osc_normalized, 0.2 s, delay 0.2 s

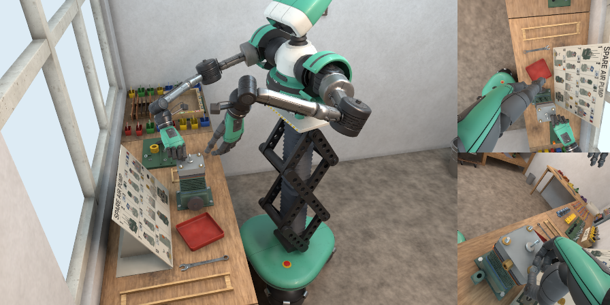R 544 28 192, 0 1 -100, -15 99 1, 4, tips 18 32 107, 18 60 108, 6 43 74, -10 40 66, -22 39 60. L 501 302 450, 32 -85 -41, 8 -41 91, 10, tips 69 -88 87, 29 -109 120, 5 -116 127, -18 -110 121, -41 -93 104. Base. Camera 838 1257 1057, -31 -77 -56, -91 40 -4

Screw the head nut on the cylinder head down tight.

[0.004, -0.004, 0.002, 0.000, 0.000, -0.261, 0.96, -0.001, 0.025, -0.011, -0.001, 0.003, -0.010, 0.000, 0.000, -0.007, 0.000, 0.000, -0.006, 0.000, 0.000, 0.000, 0.000, 0.000, 0.000, 0.000, 0.000, 0.000, 0.80, 0.000, 0.000, 0.000, 0.000, 0.000, 0.000, 0.000, 0.000, 0.000, 0.000, 0.000, 0.000, 0.000, 0.000, 0.000, 0.000, 0.000, 0.000]
